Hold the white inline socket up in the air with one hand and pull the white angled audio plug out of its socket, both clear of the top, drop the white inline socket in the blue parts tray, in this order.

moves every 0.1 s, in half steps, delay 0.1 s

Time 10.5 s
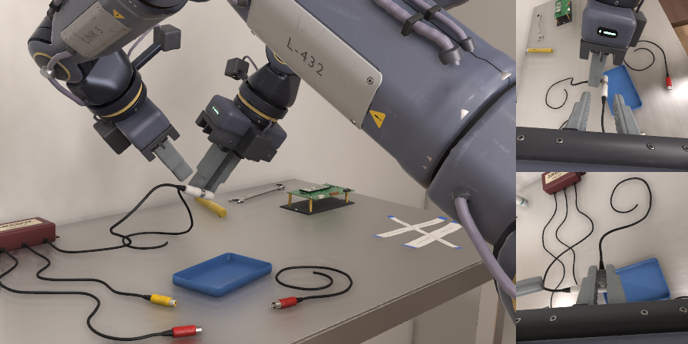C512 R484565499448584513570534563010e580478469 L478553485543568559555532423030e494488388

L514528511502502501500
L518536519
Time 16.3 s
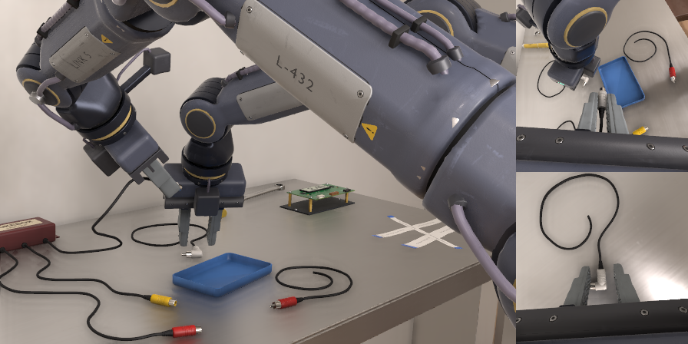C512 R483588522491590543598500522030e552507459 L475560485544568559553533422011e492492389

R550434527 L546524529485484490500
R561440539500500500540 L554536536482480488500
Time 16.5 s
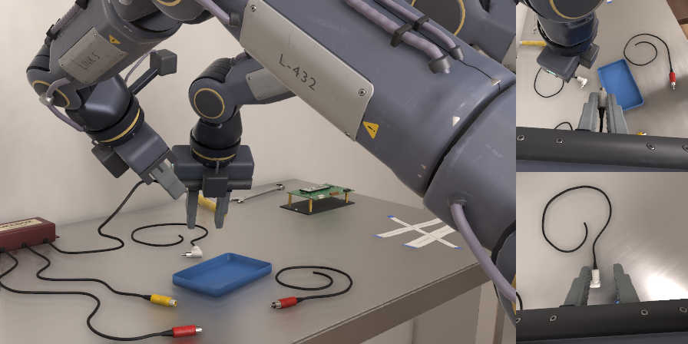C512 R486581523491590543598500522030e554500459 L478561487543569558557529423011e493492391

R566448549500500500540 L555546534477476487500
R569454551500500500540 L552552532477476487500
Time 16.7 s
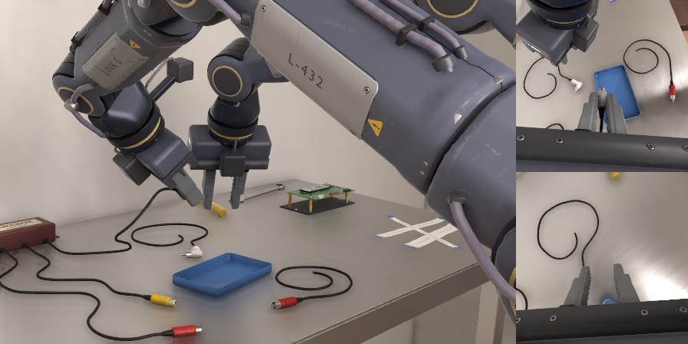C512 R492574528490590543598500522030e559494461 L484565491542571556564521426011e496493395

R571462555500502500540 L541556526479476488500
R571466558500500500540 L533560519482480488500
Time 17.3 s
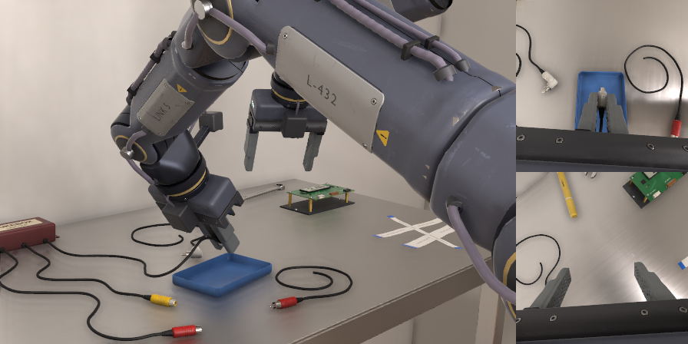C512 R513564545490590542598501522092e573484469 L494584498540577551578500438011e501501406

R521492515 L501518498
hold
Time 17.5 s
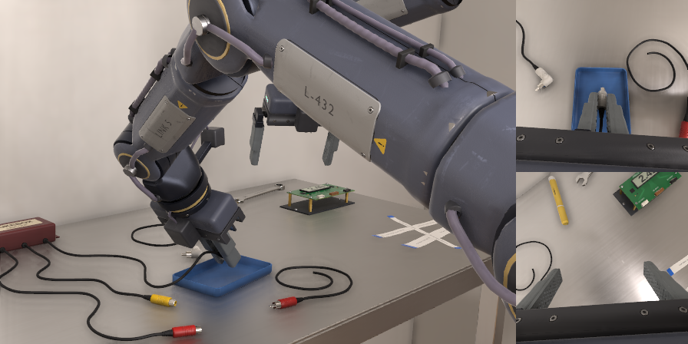C512 R518562549490590542598501522109e576484471 L495588498540577551578500438011e501503407

hold
hold
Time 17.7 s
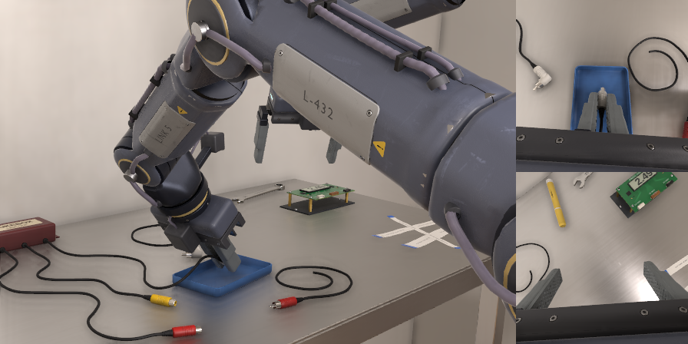C512 R519562550490590542598501522109e577483471 L495589498540577551579500438011e501504407

hold
hold
hold
R500498497
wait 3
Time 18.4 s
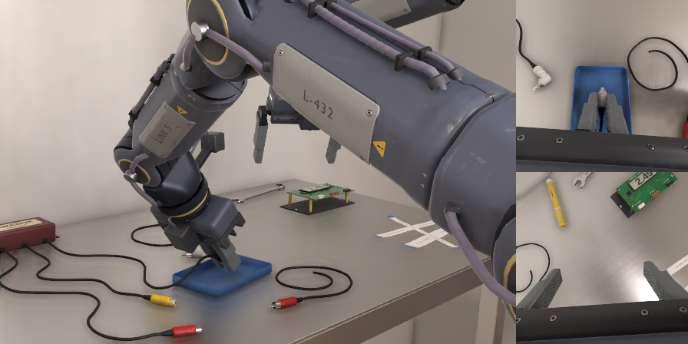C512 R518562550490590542598500522109e576484471 L495589498540577551578500438011e501504407

L501498498500500500517
hold
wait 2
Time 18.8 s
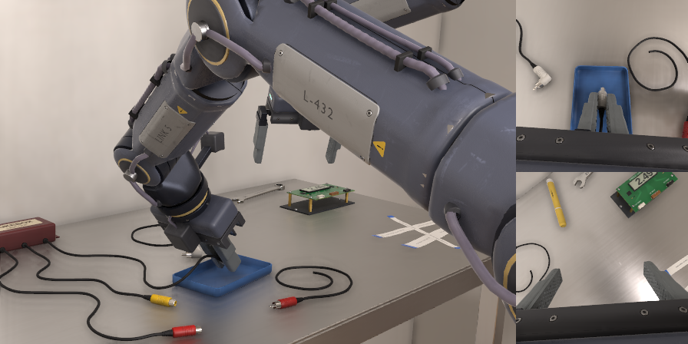C512 R518562550490590542598500522109e576484471 L495589498540577551578500438011e501504407

hold
hold
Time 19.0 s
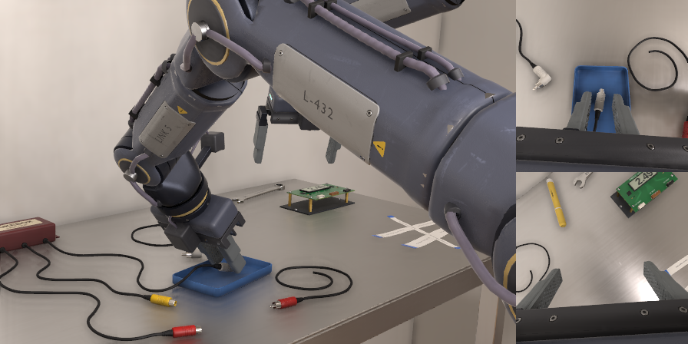C512 R518562550490590542598500522109e576484471 L495589498540577551578500438028e501504407

L498488493
L494468488
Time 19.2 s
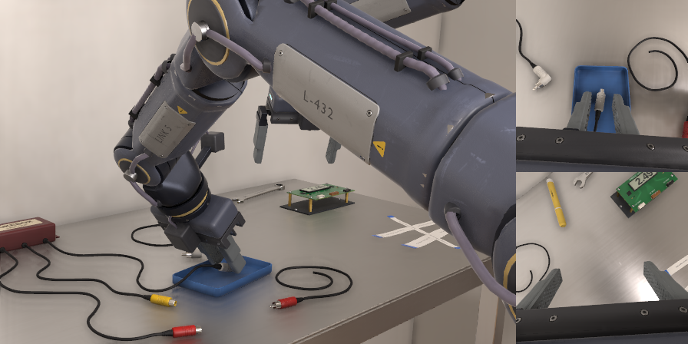C512 R518562550490590542598500522109e576484471 L495589498540577551578500438028e501504407

L488444480500500500540
L480426474500500500540
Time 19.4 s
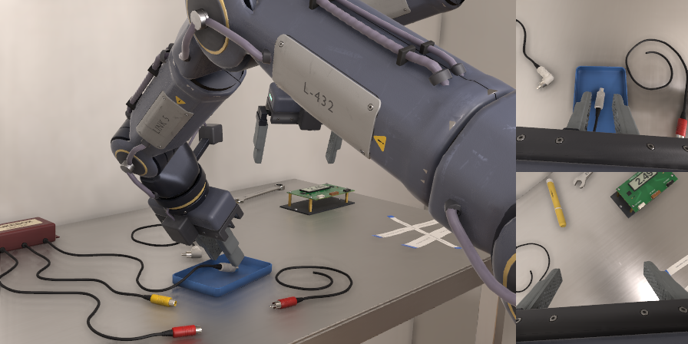C512 R518562550490590542598500522109e576484471 L494585497540577551578500438028e501502406

L474418466500500500540
L472420462500500500540
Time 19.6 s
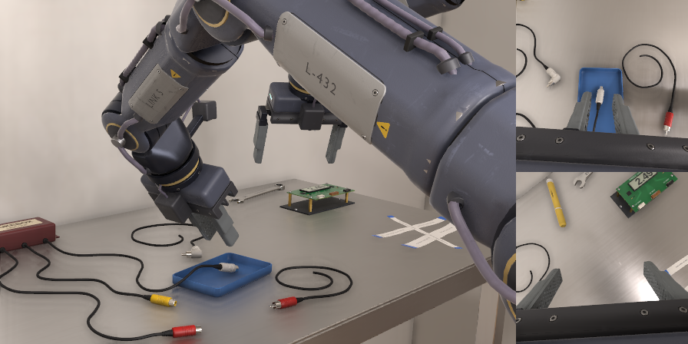C512 R518562550490590542598500522109e576483471 L491577494540577551579500438033e501497403

L472426462500500500540
L477442468500500500540
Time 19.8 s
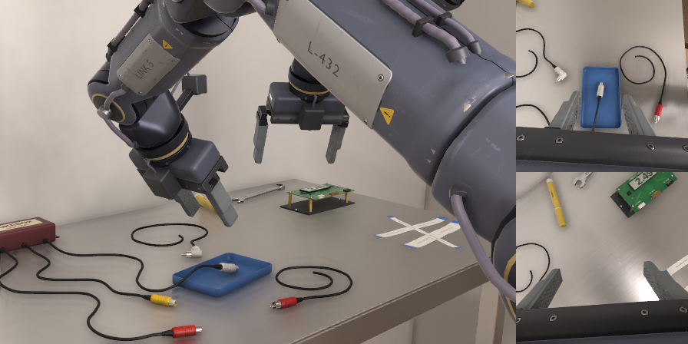C512 R518562550490590542598500522109e576483471 L488568490540577551579500438062e501491399

L486462479500502500540
L496482489500502500540
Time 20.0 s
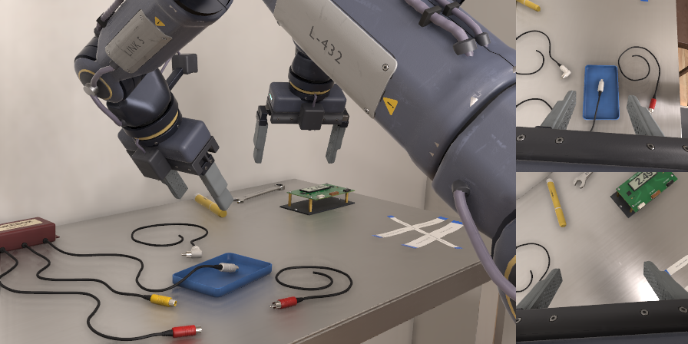C512 R518562550490590542598500522109e576484471 L486563487539577551579501438068e500487396

L501496496500500500538
hold
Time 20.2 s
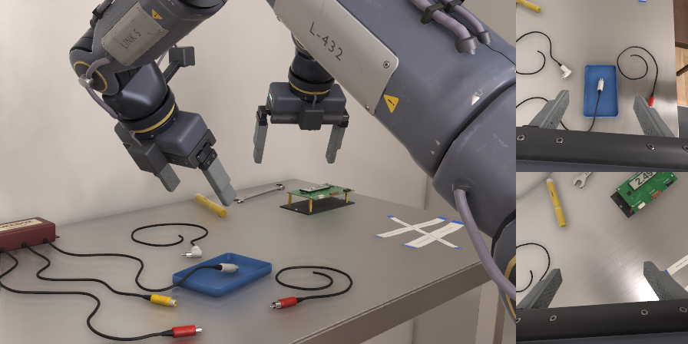C512 R518562550490590542598500522109e576484471 L485562486540577551578500438094e500486395

hold
hold
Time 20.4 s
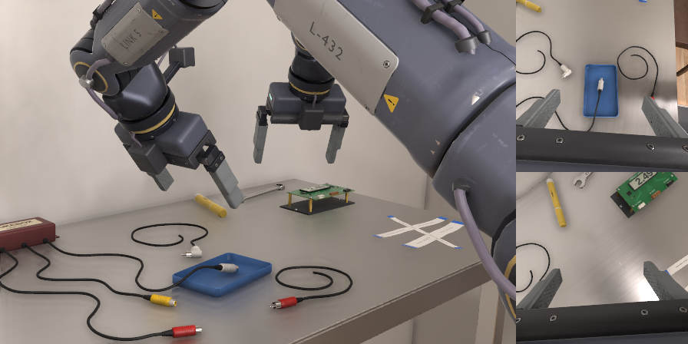C512 R518562550490590542598500522109e576484471 L485562486540577551578500438110e500486395

hold
hold
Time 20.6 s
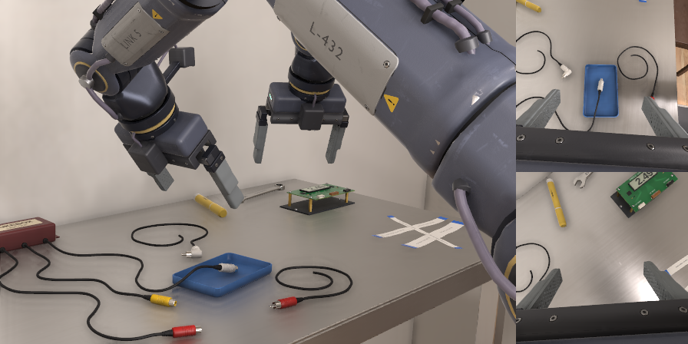C512 R518562550490590542598500522109e576484471 L485562486540577551578500438110e500486395

hold
hold
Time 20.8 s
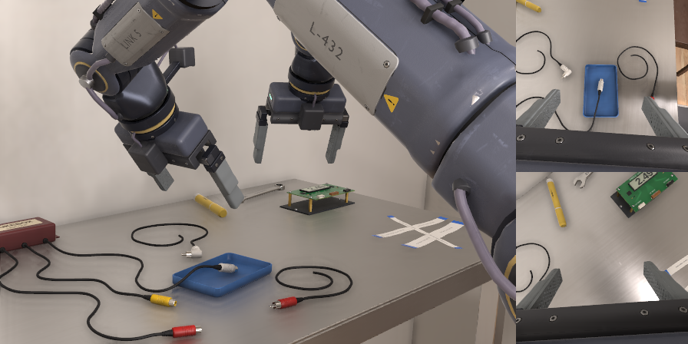C512 R518562550490590542598500522109e576484471 L485562486540577551578500438110e500486395

hold
hold
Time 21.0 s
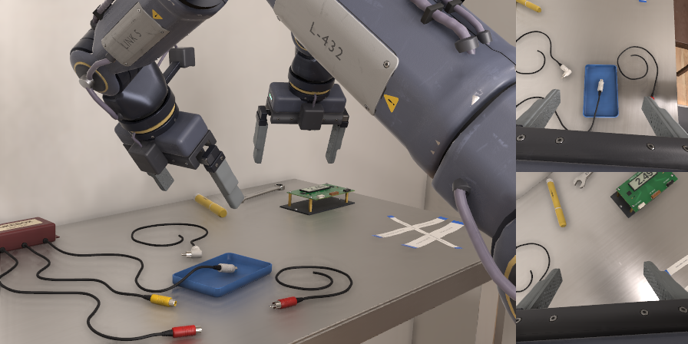C512 R518562550490590542598500522109e576484471 L485562486540577551578500438110e500486395

hold
hold
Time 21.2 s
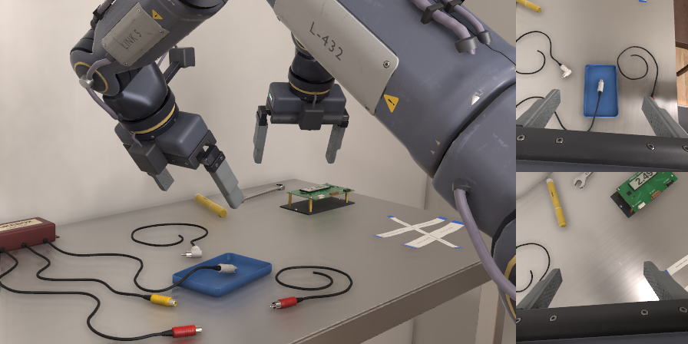C512 R518562550490590542598500522109e576484471 L485562486540577551578500438110e500486395

hold
hold
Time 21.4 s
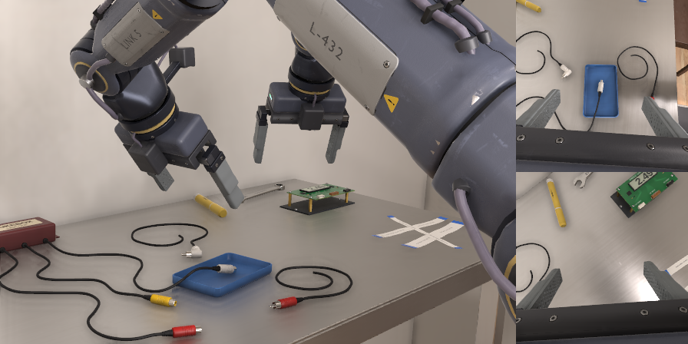C512 R518562550490590542598500522109e576484471 L485562486540577551578500438110e500486395

hold
hold
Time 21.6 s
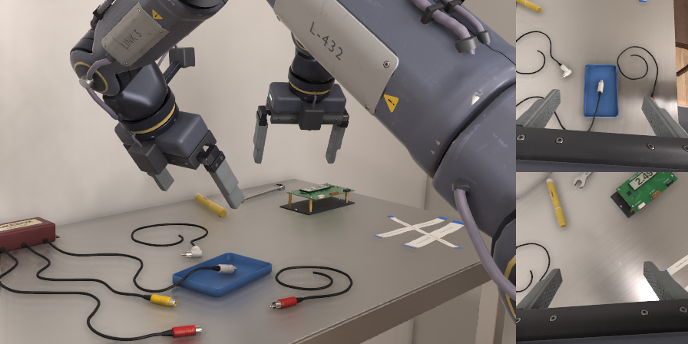C512 R518562550490590542598500522109e576484471 L485562486540577551578500438110e500486395

hold
hold
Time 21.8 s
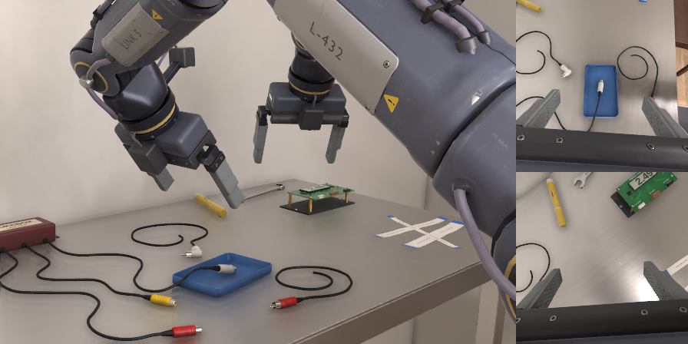C512 R518562550490590542598500522109e576484471 L485562486540577551578500438110e500486395

hold
hold
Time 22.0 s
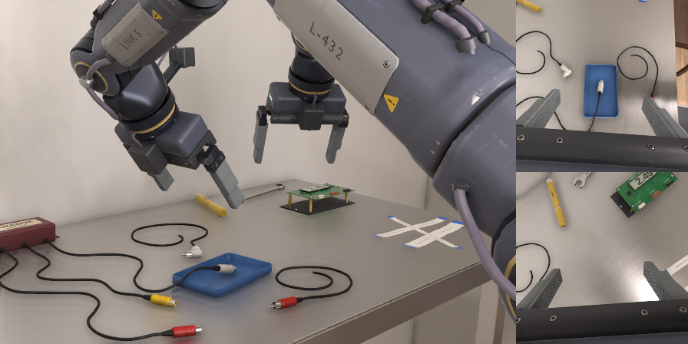C512 R518562550490590542598500522109e576484471 L485562486540577551578500438110e500486395

done
